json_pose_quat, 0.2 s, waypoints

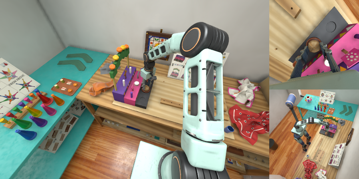R 540 232 97, -1 0 -100, -84 55 0, 48. Base. Camera -8 158 751, 59 19 -79, 30 -95 0
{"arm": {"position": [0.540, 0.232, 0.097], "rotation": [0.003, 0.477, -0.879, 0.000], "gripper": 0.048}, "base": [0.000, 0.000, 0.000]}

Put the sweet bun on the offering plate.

{"arm": {"position": [0.540, 0.232, 0.089], "gripper": 0.044}}
